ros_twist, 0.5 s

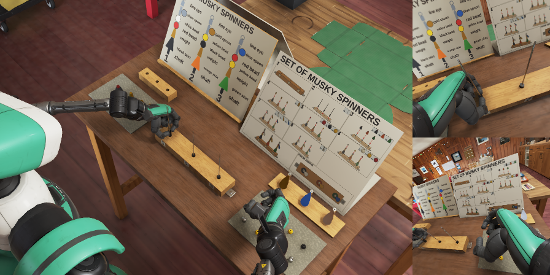R 490 -264 155, 12 81 -58, 99 -15 1, 11, tips 18 28 106, 18 65 107, 6 43 74, -10 40 66, -22 39 60. L 523 116 41, 7 -36 -93, -100 -8 -4, 1, tips 17 -34 107, 19 -56 108, 7 -44 67, -10 -42 59, -21 -40 54. Base. Camera -10 -590 1181, 42 43 -80, 72 -69 1

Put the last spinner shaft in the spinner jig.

right_twist: {linear: {x: 0.000, y: 0.000, z: 0.000}, angular: {x: 0.00, y: 0.00, z: 0.00}}
right_gripper: {position: 0.011}
right_thumb: {thumb_x: 0.000, thumb_y: 0.000, thumb_z: 0.000}
right_index: {index_x: 0.000, index_y: 0.000, index_z: 0.000}
right_middle: {middle_x: 0.000, middle_y: 0.000, middle_z: 0.000}
right_ring: {ring_x: 0.000, ring_y: 0.000, ring_z: 0.000}
right_little: {little_x: 0.000, little_y: 0.000, little_z: 0.000}
left_twist: {linear: {x: 0.000, y: 0.000, z: -0.030}, angular: {x: 0.00, y: 0.00, z: 0.00}}
left_gripper: {position: 0.000}
left_thumb: {thumb_x: 0.001, thumb_y: 0.003, thumb_z: 0.002}
left_index: {index_x: 0.000, index_y: -0.004, index_z: 0.002}
left_middle: {middle_x: 0.000, middle_y: 0.000, middle_z: 0.000}
left_ring: {ring_x: 0.000, ring_y: 0.000, ring_z: 0.003}
left_little: {little_x: 0.000, little_y: 0.000, little_z: 0.000}
cmd_vel: {linear: {x: 0.000, y: 0.000}, angular: {z: 0.000}}
